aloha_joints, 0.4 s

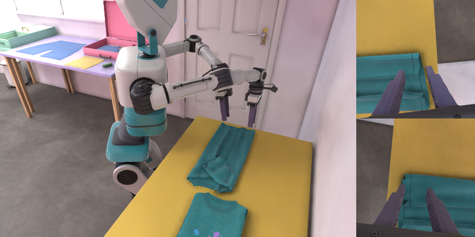R joints 99 -8 -124 41 -61 81 74, 576 -26 70, -2 -12 -99, -51 -85 11, 43. L joints 95 31 -102 105 -93 66 -136, 461 57 66, 13 -19 -97, 51 85 -10, 42. Torso joints 311. Base. Camera 106 -1090 811, 7 84 -54, 100 -9 -1
[1.650, 0.541, -1.788, 1.834, -1.623, 1.159, -2.367, 0.33, 1.731, -0.143, -2.158, 0.721, -1.068, 1.406, 1.296, 0.33, 0.311, 0.000, 0.000, 0.000]

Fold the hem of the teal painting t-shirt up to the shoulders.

[1.622, 0.528, -1.805, 1.823, -1.655, 1.136, -2.357, 0.33, 1.660, -0.202, -2.149, 0.613, -1.101, 1.405, 1.275, 0.33, 0.311, 0.000, 0.000, 0.000]
